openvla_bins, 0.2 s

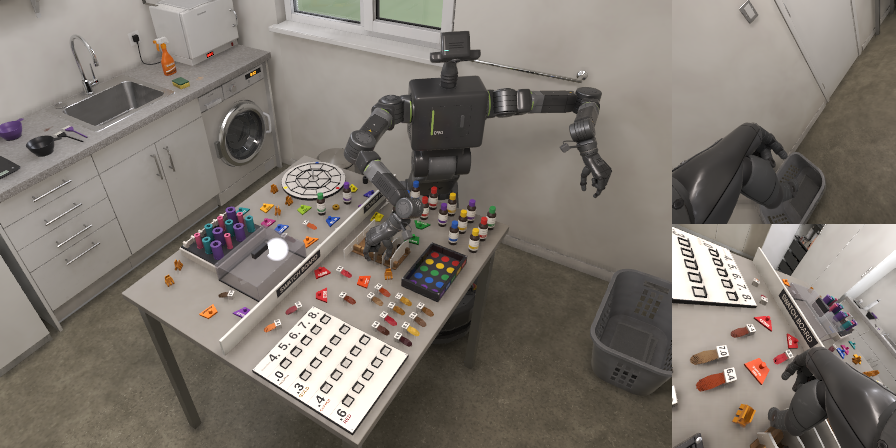R 142 115 1792, 5 77 63, -100 5 2, 28, tips 14 17 124, 16 76 125, 6 44 75, -10 40 66, -21 39 59. L 916 -118 1889, 5 77 64, -50 -53 68, 19, tips 15 -23 124, 15 -71 126, 6 -44 74, -10 -40 66, -22 -39 60. Base. Camera 1313, -6 -77 -63

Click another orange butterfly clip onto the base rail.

148 141 126 128 129 128 76 128 128 128 128 128 128 128 128 128 128 128 128 128 128 128 128 128 128 128 128 128 52 128 128 128 128 128 128 128 128 128 128 128 128 128 128 128 128 128 128
